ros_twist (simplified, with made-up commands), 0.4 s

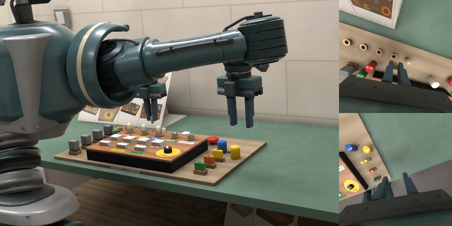R 384 -350 162, -1 -1 -100, -17 -99 1, 40. L 604 103 77, 0 0 -100, 9 -100 0, 13. Base. Camera -731 -902 530, 79 55 -26, 55 -83 -9

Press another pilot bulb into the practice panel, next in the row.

right_twist: {linear: {x: 0.000, y: 0.000, z: 0.000}, angular: {x: 0.00, y: 0.00, z: 0.00}}
right_gripper: {position: 0.040}
left_twist: {linear: {x: -0.102, y: -0.154, z: 0.049}, angular: {x: 0.00, y: 0.00, z: 0.00}}
left_gripper: {position: 0.010}
cmd_vel: {linear: {x: 0.000, y: 0.000}, angular: {z: 0.000}}
